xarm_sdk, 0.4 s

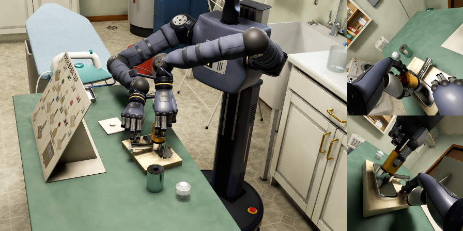R 604 47 36, 41 32 -85, 67 53 52, 0, tips 16 48 122, 25 53 126, 6 51 126, -10 42 58, -22 42 53. L 575 131 104, 0 0 -100, -64 -77 0, 49, tips 14 -14 125, 24 -78 126, 6 -78 126, -10 -40 66, -21 -39 60. Camera 1540 1027 919, -66 -57 -50, -68 73 6
right.set_servo_cartesian([604.3, 47.4, 35.7, 148.6, 0.4, 128.2])
right.set_gripper_position(0)
right.move_thumb(15.8, 47.6, 121.7)
right.move_index(24.7, 52.5, 125.7)
right.move_middle(6.1, 50.9, 125.7)
right.move_ring(-10.4, 42.3, 57.8)
right.move_little(-21.7, 41.6, 52.6)
left.set_servo_cartesian([574.8, 131.4, 104.0, -179.9, -0.1, -40.0])
left.set_gripper_position(435)
left.move_thumb(14.4, -14.3, 124.5)
left.move_index(24.1, -78.5, 125.7)
left.move_middle(6.4, -78.4, 125.5)
left.move_ring(-10.0, -40.4, 66.2)
left.move_little(-21.1, -38.7, 60.0)

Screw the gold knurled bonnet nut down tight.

right.set_servo_cartesian([605.3, 47.3, 20.3, 150.0, 0.0, 128.0])
right.move_thumb(16.1, 48.7, 121.7)
right.move_index(22.9, 47.2, 123.6)
right.move_middle(6.0, 44.8, 123.0)
right.move_ring(-10.6, 42.4, 57.7)
right.move_little(-21.6, 41.4, 53.0)
left.set_servo_cartesian([575.3, 131.8, 101.9, -179.9, 0.1, 12.6])
left.set_gripper_position(431)
left.move_thumb(14.6, -14.6, 124.5)
left.move_index(24.1, -78.6, 125.7)
left.move_middle(6.4, -78.5, 125.5)
left.move_ring(-10.1, -40.4, 65.9)
left.move_little(-20.9, -39.1, 59.5)
